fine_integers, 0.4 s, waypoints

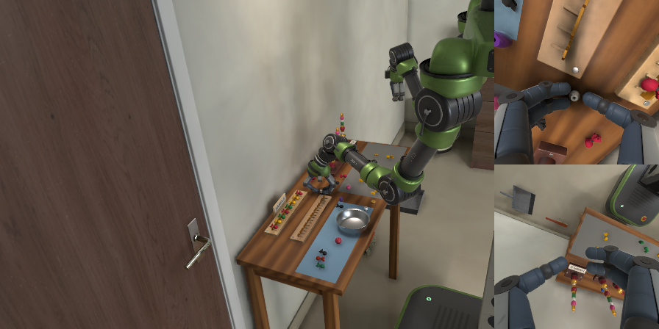R 421 -489 1028, 0 0 -100, -51 86 0, 24, tips 0 -21 129, 12 20 130, -12 20 131. L 578 -19 801, 0 0 -100, 92 39 0, 16, tips 0 17 129, 12 -16 131, -12 -16 130. Base. Camera -116 1335 1880, 52 -68 -51, -83 -53 -15
42130,-48865,102838,-8268,30290,58,2375,0,-2090,12941,1151,2003,13050,-1152,1987,13054,57800,-1899,80058,-17328,-26150,-45,1596,0,1691,12919,1152,-1637,13084,-1151,-1594,13013,0,0,0

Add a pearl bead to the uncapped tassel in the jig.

42152,-48876,102816,-8269,30293,47,2365,0,-2083,12947,1151,1992,13058,-1151,2045,13052,57774,-1901,79955,-17321,-26142,-32,375,0,1016,12938,1151,-963,13090,-1151,-938,13072,-17,12,1
